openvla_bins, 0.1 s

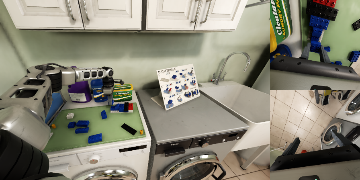R 376 247 55, 0 88 48, -81 -28 52, 110. L -167 78 681, 0 88 48, 3 48 -88, 30. Base. Head 36 29. Camera 1331, 0 -88 -48

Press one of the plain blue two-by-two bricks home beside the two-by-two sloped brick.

128 128 128 128 128 128 255 129 133 131 128 128 128 0 128 128 128 128 128
